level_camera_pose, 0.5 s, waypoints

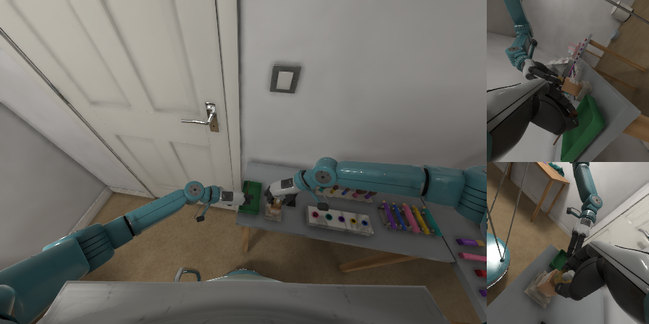R 127 569 266, 1 100 -1, -99 1 16, 23, tips 15 25 124, 21 64 125, 4 62 125. L 8 621 293, 44 84 32, -90 40 17, 9, tips 15 -32 124, 21 -57 125, 4 -57 125. Base. Camera 676, 0 78 63, 100 0 0
R532642317501600499401501516023t500500500i500500500m500500500 L502655323544584532410540517009t500500500i500500500m500500500 B500500500

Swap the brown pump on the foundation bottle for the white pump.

R532643316500600500446500584009t502513497i499491498m500496499 L502655323544584532410540517000t501490497i500505498m501503499
